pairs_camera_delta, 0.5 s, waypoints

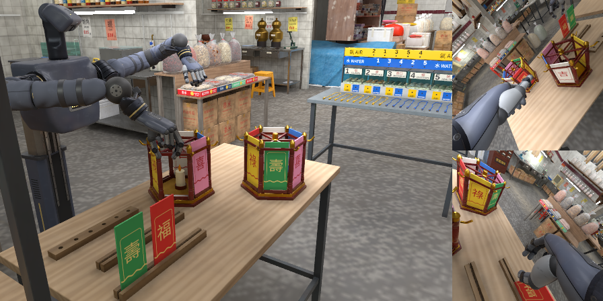R -172 10 1076, 7 94 34, 100 -5 -7, 30, tips 15 24 125, 24 69 125, 7 69 126, -10 40 66, -21 39 59. L -156 -280 1661, 1 94 34, -61 -26 75, 0, tips 64 -96 80, 22 -63 93, 5 -64 98, -12 -60 93, -30 -54 80. Base. Camera 652, -1 -94 -34

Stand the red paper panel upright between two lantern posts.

R: position x=+0 y=+52 z=-112 rotation rx=-0.1 ry=+26.3 rz=+9.6 grip=-1 thumb thumb_x=+0 thumb_y=+0 thumb_z=+0 index index_x=+0 index_y=+0 index_z=+0 middle middle_x=+0 middle_y=+0 middle_z=+0 ring ring_x=+0 ring_y=+0 ring_z=+0 little little_x=+0 little_y=+0 little_z=+0 | L: position x=+0 y=+0 z=+0 thumb thumb_x=+0 thumb_y=+0 thumb_z=+0 index index_x=+0 index_y=+0 index_z=+0 middle middle_x=+0 middle_y=+0 middle_z=+0 ring ring_x=+0 ring_y=+1 ring_z=-1 little little_x=+0 little_y=+1 little_z=+0 | base forward=+0 left=+0 turn_left=+0.0
